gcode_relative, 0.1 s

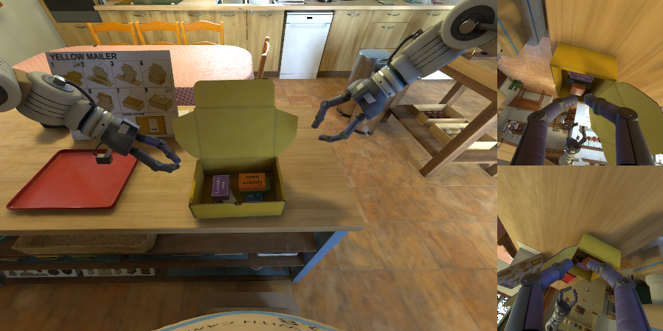R 493 -186 182, 6 60 -80, -89 -32 -31, 21, tips 0 -20 145, 0 18 146. L 408 178 149, 3 -69 -72, 95 25 -20, 8, tips 0 14 143, 0 -11 143. Base. Head 0 48. Camera 103 1 481, 67 0 -75, 0 -100 0

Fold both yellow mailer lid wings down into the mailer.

T1 G91 G1 X6.9 Y-0.1 Z3.6 A1.7 B7.1 C-5.4 S23.6
T2 G91 G1 X12.7 Y15.7 Z9.8 A-1.1 B1.8 C1.8 S16.9
T2 M100 (thumb) 0.0 9.6 3.8
T2 M100 (index) 0.0 -14.5 5.6
